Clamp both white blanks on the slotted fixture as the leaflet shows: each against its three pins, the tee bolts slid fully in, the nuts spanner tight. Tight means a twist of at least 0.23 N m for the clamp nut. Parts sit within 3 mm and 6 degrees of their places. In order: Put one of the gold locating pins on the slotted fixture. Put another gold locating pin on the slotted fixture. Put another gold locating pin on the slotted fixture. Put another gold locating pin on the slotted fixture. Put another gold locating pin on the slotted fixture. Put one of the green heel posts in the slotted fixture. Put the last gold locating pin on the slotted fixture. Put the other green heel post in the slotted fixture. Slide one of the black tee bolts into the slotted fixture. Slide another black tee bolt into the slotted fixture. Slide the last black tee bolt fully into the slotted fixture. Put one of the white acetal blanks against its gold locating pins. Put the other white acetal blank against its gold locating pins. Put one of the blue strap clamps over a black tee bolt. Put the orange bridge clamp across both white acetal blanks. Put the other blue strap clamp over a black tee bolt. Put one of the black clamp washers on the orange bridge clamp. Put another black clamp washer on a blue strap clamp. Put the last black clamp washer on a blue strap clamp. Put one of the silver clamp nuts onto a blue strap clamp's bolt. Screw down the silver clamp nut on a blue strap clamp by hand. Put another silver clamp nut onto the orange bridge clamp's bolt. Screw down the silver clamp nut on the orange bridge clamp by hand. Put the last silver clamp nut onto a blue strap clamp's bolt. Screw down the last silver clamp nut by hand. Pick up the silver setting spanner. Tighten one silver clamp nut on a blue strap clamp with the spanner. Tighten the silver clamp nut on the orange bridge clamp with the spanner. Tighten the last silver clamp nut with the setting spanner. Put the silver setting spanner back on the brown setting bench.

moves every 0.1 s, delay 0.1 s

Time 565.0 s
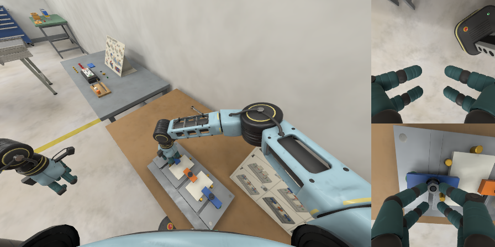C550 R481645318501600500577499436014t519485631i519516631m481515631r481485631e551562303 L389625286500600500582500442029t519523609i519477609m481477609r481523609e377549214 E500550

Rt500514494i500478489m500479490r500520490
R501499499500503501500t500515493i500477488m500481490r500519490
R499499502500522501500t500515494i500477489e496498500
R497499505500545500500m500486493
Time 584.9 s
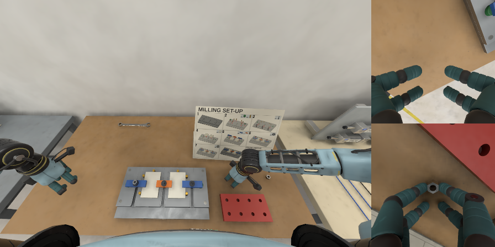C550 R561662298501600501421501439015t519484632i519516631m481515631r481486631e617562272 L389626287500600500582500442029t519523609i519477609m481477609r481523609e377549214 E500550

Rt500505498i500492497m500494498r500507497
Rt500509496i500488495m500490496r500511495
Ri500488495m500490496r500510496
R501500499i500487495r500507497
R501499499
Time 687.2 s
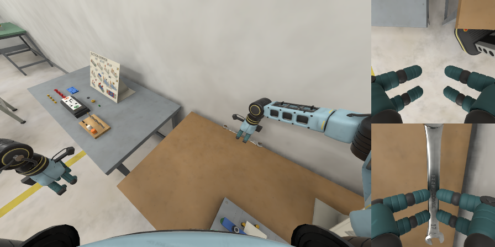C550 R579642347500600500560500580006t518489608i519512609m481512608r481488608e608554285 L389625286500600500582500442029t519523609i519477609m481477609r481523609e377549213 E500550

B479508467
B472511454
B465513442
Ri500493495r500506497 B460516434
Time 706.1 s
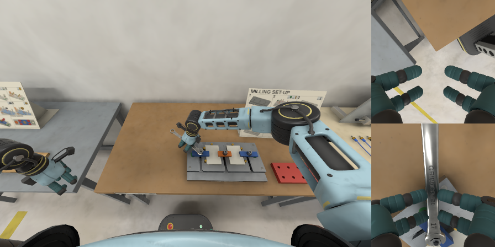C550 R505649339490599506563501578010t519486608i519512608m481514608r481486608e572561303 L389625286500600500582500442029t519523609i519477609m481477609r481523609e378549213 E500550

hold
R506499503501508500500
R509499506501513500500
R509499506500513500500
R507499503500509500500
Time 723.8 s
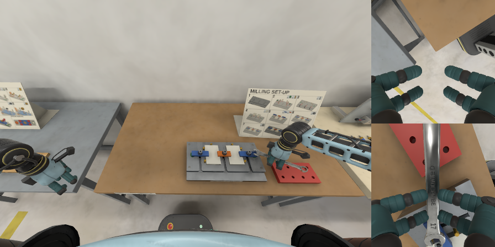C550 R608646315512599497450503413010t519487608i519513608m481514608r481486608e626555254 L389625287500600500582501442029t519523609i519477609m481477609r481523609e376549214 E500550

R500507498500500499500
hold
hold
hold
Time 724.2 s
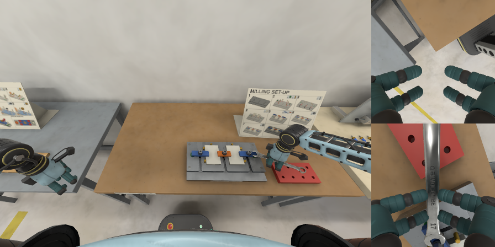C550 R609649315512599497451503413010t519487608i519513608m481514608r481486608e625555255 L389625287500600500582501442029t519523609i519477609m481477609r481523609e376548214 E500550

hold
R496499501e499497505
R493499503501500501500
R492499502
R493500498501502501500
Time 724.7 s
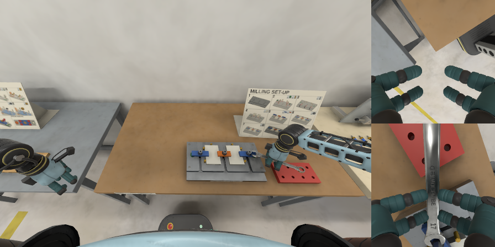C550 R608649316512599497451504413010t519487608i519513608m481514608r481486608e625555256 L389626287500600500582501442029t519523609i519477609m481477609r481523609e376549214 E500550

R492499491500509500500
R490499486500517500500
R487499483500524500500
R485499483500526500500
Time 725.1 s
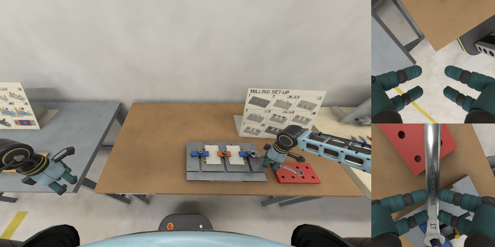C550 R605649314512599496442504419010t519487608i519513608m481513608r481486608e625555256 L389626287500600500582500442029t519523609i519477609m481477609r481523609e376548214 E500550

R486499488500520500500
R489499495
R491499501
R492499504
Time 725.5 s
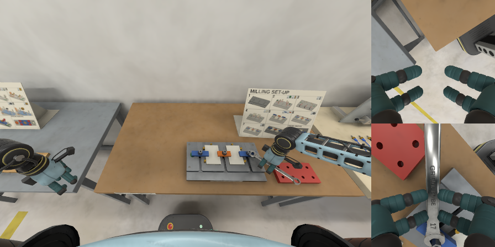C550 R601649311511599494426504433010t519487608i519513608m481513608r481486608e625555255 L389626287500600500582501442029t519523609i519477609m481477609r481523609e376548214 E500550

R493499504
R494499503
hold
hold
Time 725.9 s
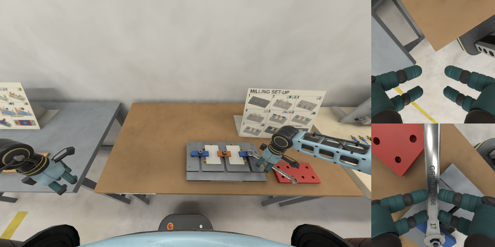C550 R599649312510599494426504433010t519487608i519513608m481513608r481486608e625555257 L389626287500600500582501442029t519523609i519477609m481477609r481523609e376548214 E500550

R499499500
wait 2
R492499494500513500500
R485499488500527500500
R477499485500539500500
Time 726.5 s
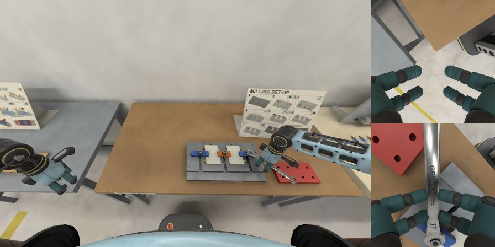C550 R598649312510599494425504434010t519486608i519513608m481514608r481486608e625555258 L389626287500600500582501442029t519523609i519477609m481477609r481523609e376548214 E500550

R474499485500544500500
R471499488500545500500e497499509
R470499492500546500500
R469499496500546500500
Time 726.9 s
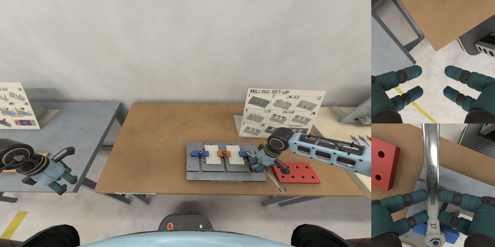C550 R592649308507599491406504466010t519486608i519513608m481514608r481486608e624556258 L389626287500600500582501442029t519523609i519477609m481477609r481523609e376549214 E500550

R469499499500546500500
R469500503500546501500
R470500507500546501500
R472499511500546501500t500513491i500482484
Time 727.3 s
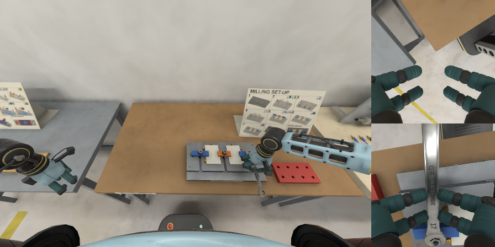C549 R581649307502599488402504520010t519486608i519513608m481514608r481486608e623556262 L389626287500600500582501442029t519523609i519477609m481477609r481523609e377549214 E500550

R473499515499547500500
R475499518499547500500
R478500521500547500500e489502520
R481500524500546500500
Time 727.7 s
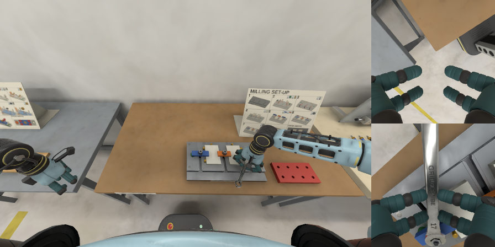C549 R573649311496599489424504564010t519486608i519512608m481514608r481486608e621558268 L389626287500600500582501442029t519523609i519477609m481477609r481523609e377549215 E500550

R484499526501546500500
R488499528501546500500
R491499528501545500500
R495500521500533501500
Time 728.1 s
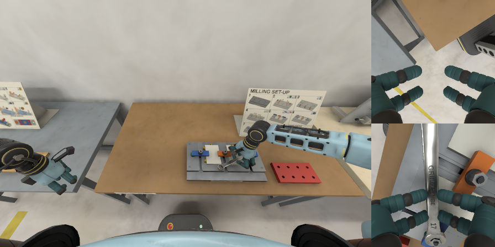C550 R567649317492599491457504590010t519486608i519512608m481514608r481486608e618558273 L389625287500600500582500442029t519523609i519477609m481477609r481523609e377549214 E500550

R499499513500520501500
hold
R502499502
hold
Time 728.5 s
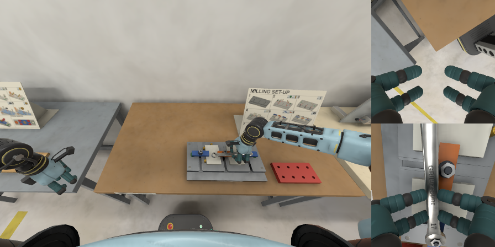C550 R565649323489599495490504599010t519486608i519512608m481514608r481486608e616559275 L389625287500600500582500442029t519523609i519477609m481477609r481523609e377548214 E500550

hold
R502499505500507500500
R502499509500513500500
R502499509500513500500
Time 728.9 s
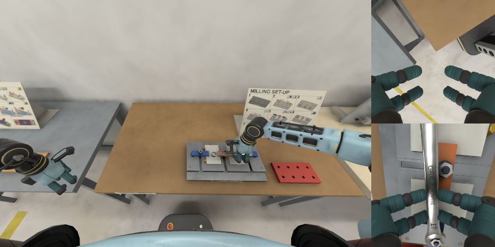C550 R565649324488599495494504600010t519486608i519512608m481514608r481486608e616559275 L389625287500600500582500442029t519523609i519477609m481477609r481523609e377549214 E500550

hold
hold
hold
hold
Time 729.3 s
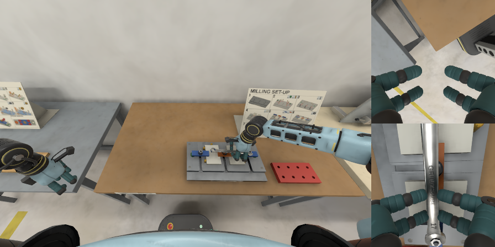C550 R565649326488599496503504600010t519486608i519512608m481514608r481486608e616559276 L389625287500600500582500442029t519523609i519477609m481477609r481523609e377548214 E500550

R503500505500507499500
R503500509500513499500
R503500509500513500500
R503499506501509500500
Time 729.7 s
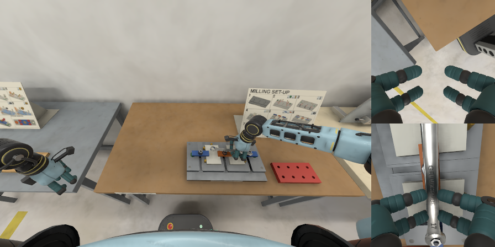C550 R565649327488599497510504599010t519486608i519512608m481514608r481486608e615560276 L389625287500600500582500442029t519523609i519477609m481477609r481523609e377549214 E500550

Rt500513490i500483485m500481481
hold
R503499500500501500500
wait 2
R503500505500507500500e498497503
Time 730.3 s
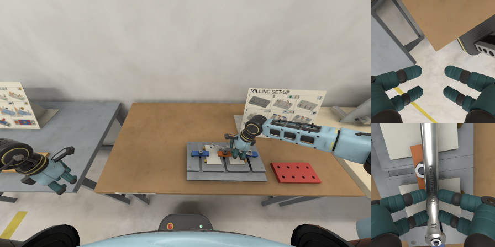C550 R565649328488599498515504599010t519486608i519512608m481514608r481486608e615560276 L389625287500600500582500442029t519523609i519477609m481477609r481523609e377548214 E500550

R504500508500513500500
R504499509500513500500
R504499507
Rt500515489i500485487
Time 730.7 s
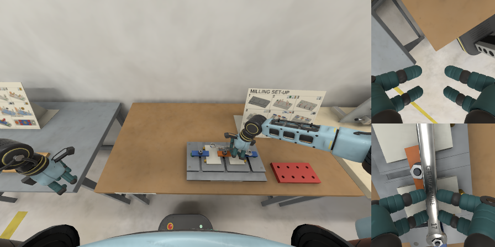C549 R565649330488599499523504597010t519484609i519511607m481514608r481486608e615560278 L389626287500600500582500442029t519523609i519477609m481477609r481523609e377549215 E500550

hold
hold
hold
R503499497500493500500
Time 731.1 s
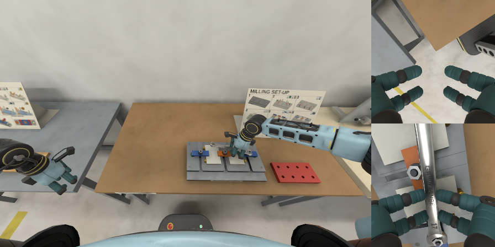C549 R565649330488599499526504597010t519484609i519511607m481514608r481486608e615560278 L389626287500600500582500442029t519523609i519477609m481477609r481523609e377549215 E500550

R501499492500485500500
R500500491500484500500
R499500492
R495498494
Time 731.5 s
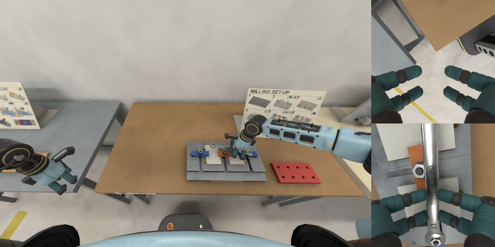C550 R565649328488599498515504599010t519486608i519513608m481513608r481486608e615559276 L389626287500600500582500442029t519523609i519477609m481477609r481523609e377549214 E500550

R492497496i500482485
R489494497
R488492497
R491487497
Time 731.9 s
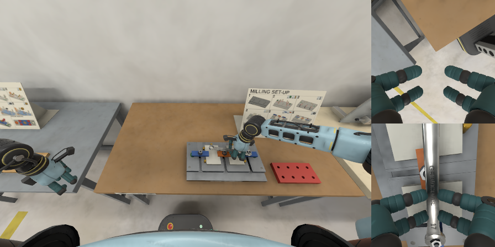C550 R563649327488599498511504599010t519486608i519513608m481514608r481486608e614559277 L389625287500600500582501442029t519523609i519477609m481477609r481523609e377548214 E500550

R495483498
R498478498
R500475499
R500477499
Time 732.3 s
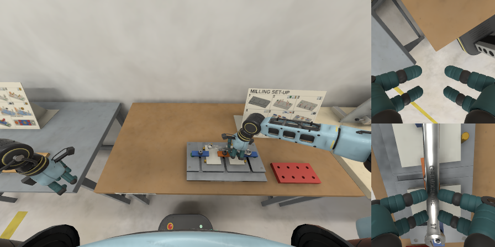C550 R560645327488599498511504599010t519486608i519513608m481514608r481486608e615558276 L389626286500600500582500442029t519523609i519477609m481477609r481523609e377548214 E500550

R500482499
R500489499
hold
R501497499
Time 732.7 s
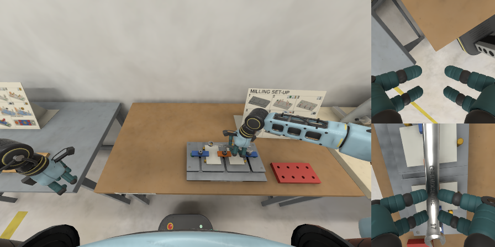C550 R560638327488599498511503599010t519486608i519513608m481514607r481486608e616556275 L389626287500600500582500442029t519523609i519477609m481477609r481523609e377548214 E500550

hold
hold
hold
B501500501
B504499507
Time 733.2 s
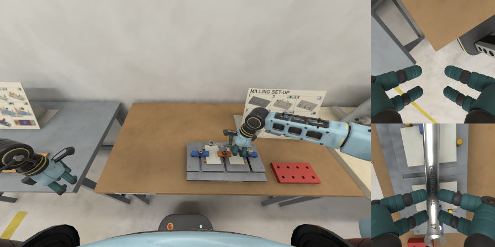C550 R560638326488599498511504599010t519486608i519513608m481514608r481486608e616556275 L389625287500600500582500442029t519523609i519477609m481477609r481523609e377548214 E500550

B511496519
B520493533
B529491546
B537490558
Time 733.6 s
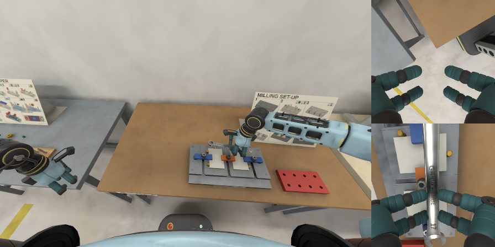C549 R560637327488599498511503599010t519486608i519513608m481514607r481486608e617556274 L389625287500600501582501442029t519523609i519477609m481477609r481523609e376549216 E500550

B542489567
B546488574
B549488578
B550487580
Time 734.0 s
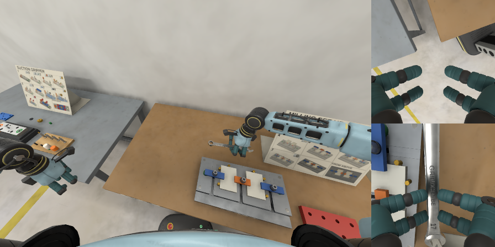C550 R560638327488599498511504599010t519486608i519513608m481514607r481486608e616556270 L388625287500600500582501442029t519523609i519477609m481477609r481523609e375549215 E500550

B549488578
B546488574
B542489568
B536490559
